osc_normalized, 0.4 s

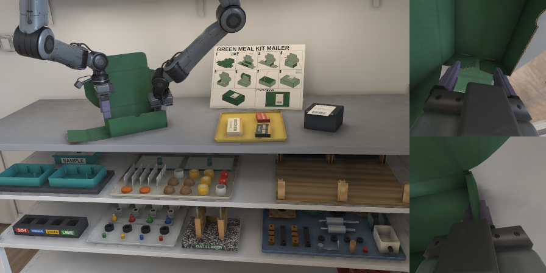R 348 -107 24, 49 0 -87, 0 -100 0, 14. L 329 120 85, 1 0 -100, -100 0 -1, 79. Base. Camera -1205 274 534, 87 -33 -36, -37 -93 -6

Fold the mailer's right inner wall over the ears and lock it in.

[0.002, 0.000, -0.005, -0.005, 0.000, -0.002, 0.21, 0.000, 0.000, 0.000, 0.000, 0.000, 0.000, -0.68, 0.000, 0.000, 0.000]
